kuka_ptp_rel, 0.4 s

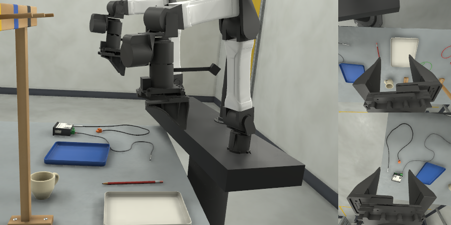R joints 11 6 91 79 90 12, 324 -240 244, 6 1 -100, 1 100 1, 75. L joints -18 9 94 81 92 -20, 297 398 223, -8 0 -100, 3 100 0, 75. Camera 599 1205 464, -31 -92 -25, -95 30 8

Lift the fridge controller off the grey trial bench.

R: PTP_REL {A1 1.50, A2 11.35, A3 -5.45, A4 -11.40, A5 2.73, A6 4.56}
